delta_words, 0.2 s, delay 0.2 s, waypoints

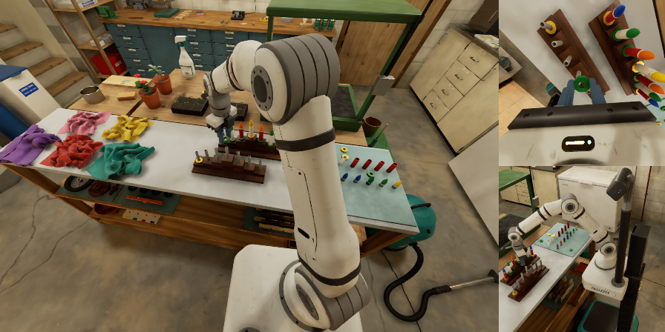R -97 510 547, 0 100 0, 65 0 76, 29. Base. Camera 707, 0 79 62, 100 0 0

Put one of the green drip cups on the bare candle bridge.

R left 82 down 14 away 2 ccw 6 close 28 B501500500
